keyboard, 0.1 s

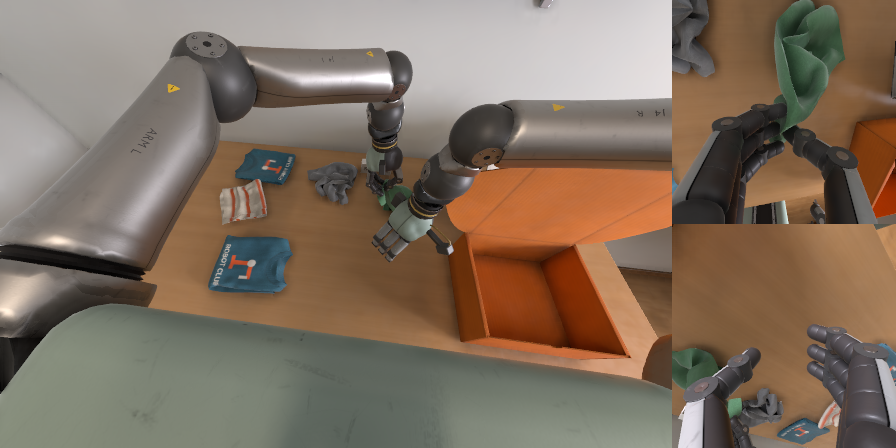R 144 490 260, -14 99 2, -78 -10 -62, 50, tips 0 -35 145, 23 33 147, 0 33 147, -23 33 147. L 141 499 449, 16 99 -2, 96 -16 -22, 0, tips 0 7 143, 23 -5 145, 0 -11 146, -23 -5 144. Base. Head 7 57. Camera 1480, 0 84 54, 100 0 0

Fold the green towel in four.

L> a4 r6 s1 q2 l1 x1
